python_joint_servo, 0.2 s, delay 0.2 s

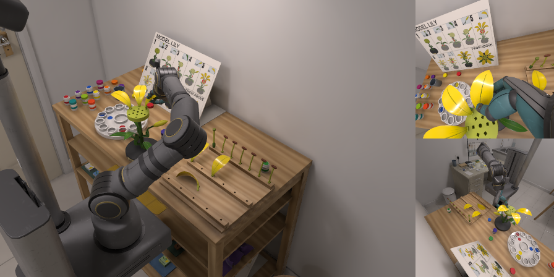R joints 41 52 94 105 134 -48 -74, 426 304 247, -29 82 -49, 70 -16 -69, 0, tips 14 34 102, 18 48 103, 4 46 102. Torso joints 593. Base. Camera -238 -669 1022, 54 55 -64, 71 -70 0
arm.servo_j([0.714, 0.913, 1.646, 1.836, 2.333, -0.839, -1.296])
arm.gripper.move(0.000)
arm.move_thumb(0.014, 0.034, 0.102)
arm.move_index(0.018, 0.048, 0.103)
arm.move_middle(0.004, 0.046, 0.102)
torso.move(0.593)
base.move(0.000, 0.000, 0.000)

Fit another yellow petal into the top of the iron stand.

arm.servo_j([0.715, 0.919, 1.631, 1.855, 2.320, -0.816, -1.290])
arm.move_thumb(0.015, 0.046, 0.098)
arm.move_index(0.017, 0.041, 0.101)
arm.move_middle(0.004, 0.041, 0.099)
